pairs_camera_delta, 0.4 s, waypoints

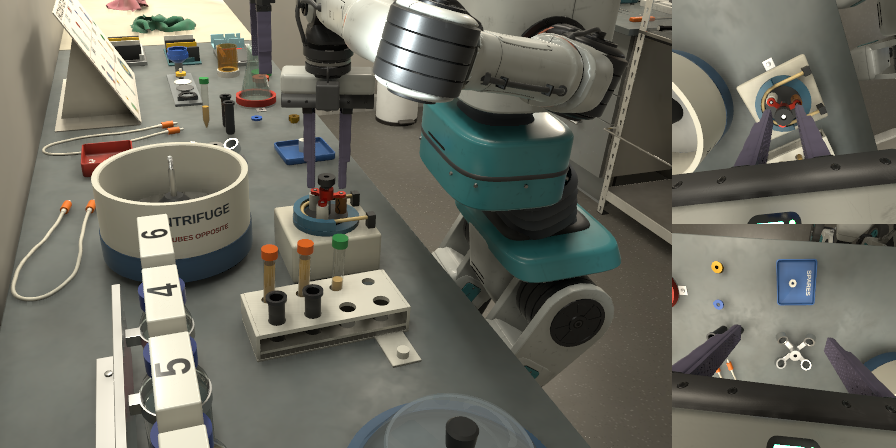R -150 -333 1336, -2 88 48, 20 48 -86, 128. L -14 -69 1003, -2 87 49, 100 1 1, 35. Base. Camera 563, 2 -88 -48

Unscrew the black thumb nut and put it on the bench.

R: position x=+0 y=+0 z=+0 | L: position x=+0 y=+0 z=+0 rotation rx=-0.6 ry=+18.9 rz=+10.5 | base forward=+0 left=+0 turn_left=+0.0
